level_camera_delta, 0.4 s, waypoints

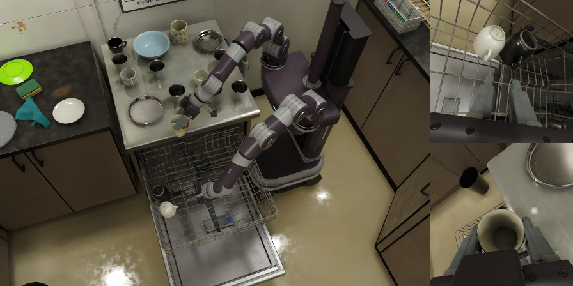R -157 1296 905, -64 72 -27, -5 31 95, 63. L -116 1596 710, -65 74 17, -24 -41 88, 26. Base. Camera 2241, 0 85 53, 100 0 0

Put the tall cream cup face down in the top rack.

R503545414466503488490 L527462512535493506500 B500500500
